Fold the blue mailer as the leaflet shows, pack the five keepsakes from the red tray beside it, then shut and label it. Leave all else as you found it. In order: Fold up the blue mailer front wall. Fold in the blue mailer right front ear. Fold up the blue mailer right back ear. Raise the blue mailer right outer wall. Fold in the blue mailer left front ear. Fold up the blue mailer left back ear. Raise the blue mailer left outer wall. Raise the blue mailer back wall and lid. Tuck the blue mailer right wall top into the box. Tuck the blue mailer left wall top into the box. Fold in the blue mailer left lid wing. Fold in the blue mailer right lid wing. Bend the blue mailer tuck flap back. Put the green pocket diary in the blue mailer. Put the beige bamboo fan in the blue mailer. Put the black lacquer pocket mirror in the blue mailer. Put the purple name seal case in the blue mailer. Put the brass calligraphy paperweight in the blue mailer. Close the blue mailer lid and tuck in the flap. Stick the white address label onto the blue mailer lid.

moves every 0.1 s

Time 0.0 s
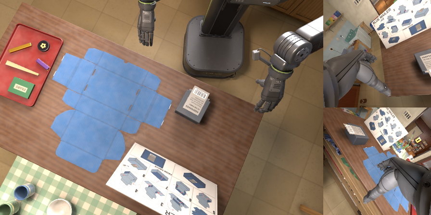C583 R488720352500600500492500400080t513490603i518589604m503590605r489590602l476588586e480710442 L580686280500600500508500600081t513510603i518411604m503410605r489410602l476412586e648642343

R501499501 L501499501
R501496501 L501496501
R501489501e500491499 L501490501e499491500
R501480501e500481500 L501481501e499482500
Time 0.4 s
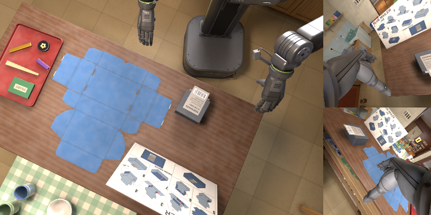C583 R488718352500600500492500400080t513490603i518589604m503590605r489590602l476588586e480709441 L580684280500600500508500600081t513510603i518411604m503410605r489410602l476412586e648642343

R501473501e500474500 L502473501e499475500
R501472501e500473500 L502472502e499474500
R501475501e500474500 L502475502e500475499
R501483501e501481501 L501483501e499481499
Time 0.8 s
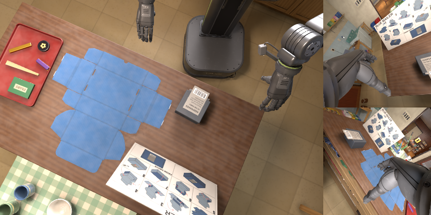C583 R488710352500600500492500400080t513490603i518589604m503590605r489590602l476588586e480700441 L580676280500600500508500600081t513510603i518411604m503410605r489410602l476412586e648633343

Le499490499
hold
hold
hold
L501499502500500502500
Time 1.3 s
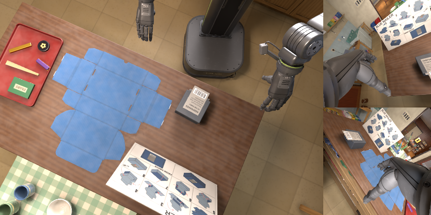C583 R488708352500600500492500400080t513490603i518589604m503590605r489590602l476588586e480698442 L580674280500600500508500600081t513510603i518411604m503410605r489410602l476412586e648630343

L498502505503499507500
L492507509509496516500e509505495
L485510515517492527500e516509492
L479509522525488539500e524512490
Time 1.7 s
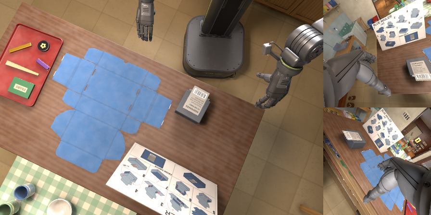C583 R488708352500600500492500400080t513490603i518589604m503590605r489590602l476588586e480698442 L576677284479597512503489599081t513510603i518411604m503410605r489410602l476412586e651632341

L475502527534482550500e534517488
L475490529544474560500e542522487
L480473526556467567500e549527487
L492457516568460571500e556533489
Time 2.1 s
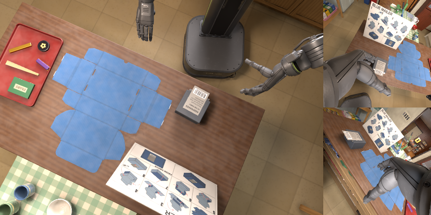C583 R488708352500600500492500400080t513490603i518589604m503590605r489590602l476588586e480698442 L565671294418545534500439580081t513510603i518411604m503410605r489410602l476412586e664638338

L511445499580455573500e560538493
L535444480591452573500e563543498
L560454462600451573500
L583475450606452572500
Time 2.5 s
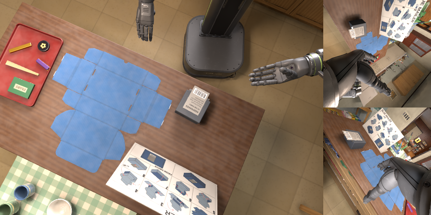C583 R488708352500600500492500400080t513490603i518589604m503590605r489590602l476588586e480698442 L576651284415454474548412500081t513510603i518411604m503410605r489410602l476412586e685650337

L600504447608454571500
L608535455608456569500
L607561472605458566500
L599578494599459561500
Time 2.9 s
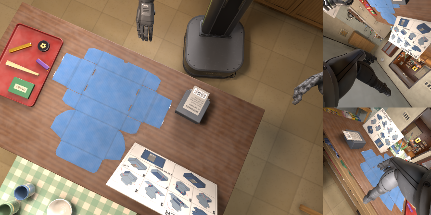C583 R488708352500600500492500400080t513490603i518589604m503590605r489590602l476588586e481698442 L613664268480500402598502480081t513510603i518411604m503410605r489410602l476412586e705666345

L587586516592460555500
L572585534583461548500e535528541
L558578547574464540500e528523539
L544566552563468532500e523518536
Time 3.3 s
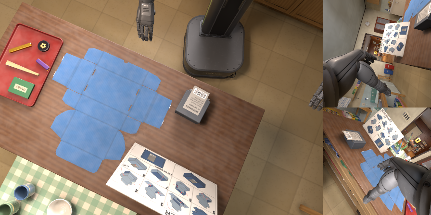C583 R488708352500600500492500400080t513490603i518589604m503590605r489590602l476588586e480698442 L638694279495578438577543547081t513510603i518411604m503410605r489410602l476412586e718676359

L533552551552473524500e518514531
L523539545541478517500
L515525533529485511500
L508513520517491506500
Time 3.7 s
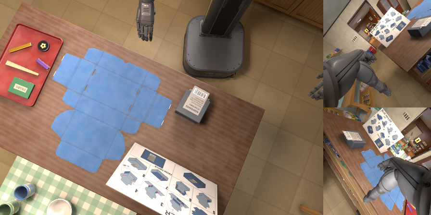C583 R488708352500600500492500400080t513490603i518589604m503590605r489590602l476588586e480698442 L645707294487596476554527580081t513510603i518411604m503410605r489410602l476412586e723680368

L504506510
hold
hold
hold
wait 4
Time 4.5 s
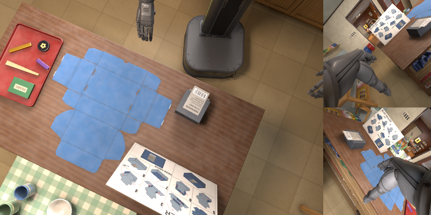C583 R488708352500600500492500400080t513490603i518589604m503590605r489590602l476588586e480698442 L646709296487597480552524582081t513510603i518411604m503410605r489410602l476412586e723680369

L501498502
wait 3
L500500501
hold
R501500500
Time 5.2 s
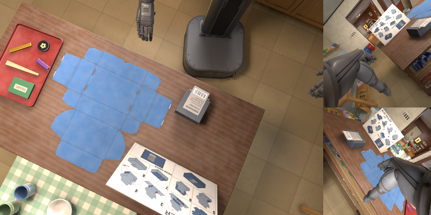C583 R488708352500600500492500400080t513490603i518589604m503590605r489590602l476588586e480698442 L646708296487597480552524582081t513510603i518411604m503410605r489410602l476412586e723680369

R502500499
R503502497499499499500
R506503495498499497500e499508494
R508505491497498495500e499513492
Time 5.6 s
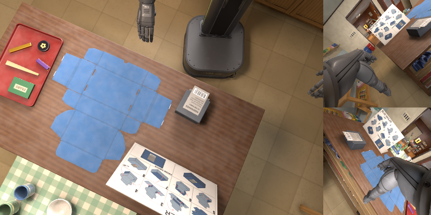C583 R489709351501600499493500400080t513490603i518589604m503590605r489590602l476588586e480698441 L646708296487597480552524582081t513510603i518411604m503410605r489410602l476412586e723680369

R512506487496497494500e498516488
R515507483496496493500e497516485
R519507480495495492500e497518481
R522506477494494492500e497519477
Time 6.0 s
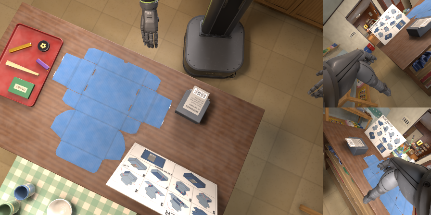C583 R494711345509599495497496400080t513490603i518589604m503590605r489590602l476588586e479704436 L646708296487597480552524582081t513510603i518411604m503410605r489410602l476412586e723680369

R526505474494493491500e496520474
R530504471493492491500e496518471
R535502469493491491500e496517467
R538500468493490492500e497516463
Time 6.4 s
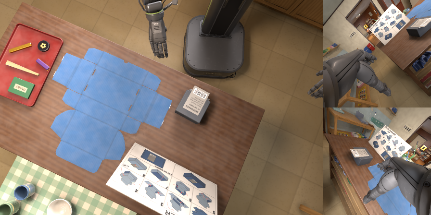C583 R504713335520597490505488401080t513490603i518589604m503590605r489590602l476588586e478710426 L646708296487597480552524582081t513510603i518411604m503410605r489410602l476412586e723680369

R541497468493489493500e497513460
R544495469494488494500e496509459
R546493470494488495500e497505456
R546492472494488497500e497500457
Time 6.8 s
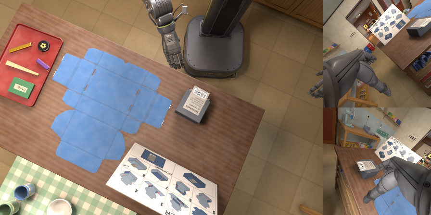C583 R518712324528595487518481403080t513490603i518589604m503590605r489590602l476588586e476712412 L646708296487597480552524582081t513510603i518411604m503410605r489410602l476412586e723680369

R545491475494488498500e498496458
R544491478494488500500e498491460
R541491480495489501500e498486462
R537492483495491503500e498482466
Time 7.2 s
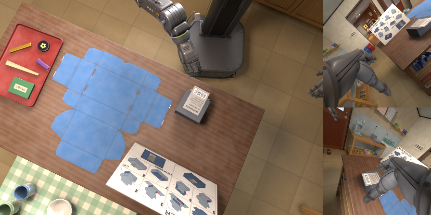C583 R533709316530594486531476408080t513490603i518589604m503590605r489590602l476588586e475709398 L646708296487597480552524582081t513510603i518411604m503410605r489410602l476412586e723680369

R532493485496492503500e498478470
R527495487496494504500e498475475
R521496489497495505500e498472479 L500499501
R515497491497497506500e497471485
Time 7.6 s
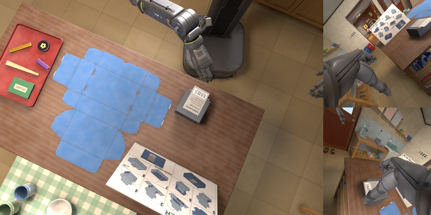C583 R543708310526595484540475412080t513490603i518589604m503590605r489590602l476588586e474701388 L646708296487597480552524582081t513510603i518411604m503410605r489410602l476412586e723680369

R510498492497498506500e498471488
R505500493497499506500e498473492
R500500493497500506500e499474494
R496500494498501505500e499476497
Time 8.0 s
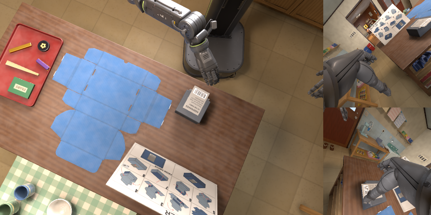C583 R545708307519596482543475413080t513490603i518589604m503590605r489590602l476588586e474692385 L646708296487597480552524582081t513510603i518411604m503410605r489410602l476412586e723680369

R493500494498502505500e498477500
R492500495498503504500e498480502
R491500496499503504500e499483503 Le499499499
R491500497499503503500e499486504 Le499499499
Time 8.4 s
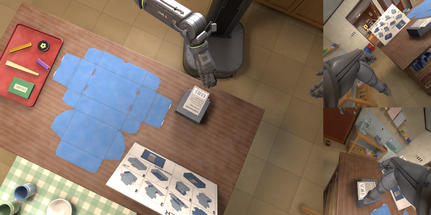C583 R543708305514597480542476412080t513490603i518589604m503590605r489590602l476588586e473685385 L646708296487597480552524582081t513510603i518411604m503410605r489410602l476412586e723680369

R491501498499503502500e499489504 Le499500499
R492500499499503502500e499491505
R493500499e499493504
R494500500e500496502
